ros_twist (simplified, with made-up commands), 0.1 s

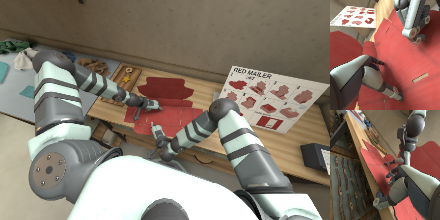R 308 146 778, 31 25 -92, 72 57 40, 30, tips 13 10 91, 13 68 91, 5 37 63, -8 34 55. L 431 192 791, 17 6 -98, -45 89 -2, 62, tips 12 12 103, 13 -87 104, 5 -37 63, -8 -34 55. Base. Head 17 62. Camera 110 21 1462, 45 14 -88, 30 -95 0

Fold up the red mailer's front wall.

right_twist: {linear: {x: 0.020, y: 0.014, z: 0.081}, angular: {x: -0.06, y: 0.18, z: 0.00}}
right_gripper: {position: 0.029}
right_thumb: {thumb_x: 0.000, thumb_y: 0.000, thumb_z: 0.000}
right_index: {index_x: 0.000, index_y: 0.000, index_z: 0.000}
right_middle: {middle_x: 0.000, middle_y: 0.000, middle_z: 0.000}
right_ring: {ring_x: 0.000, ring_y: 0.000, ring_z: 0.000}
left_twist: {linear: {x: 0.000, y: 0.000, z: 0.000}, angular: {x: 0.00, y: 0.00, z: 0.00}}
left_gripper: {position: 0.047}
left_thumb: {thumb_x: 0.000, thumb_y: 0.000, thumb_z: 0.000}
left_index: {index_x: 0.000, index_y: 0.000, index_z: 0.000}
left_middle: {middle_x: 0.000, middle_y: 0.000, middle_z: 0.000}
left_ring: {ring_x: 0.000, ring_y: 0.000, ring_z: 0.000}
cmd_vel: {linear: {x: 0.000, y: 0.000}, angular: {z: 0.00}}
head: {pan: 0.00, tilt: 0.00}
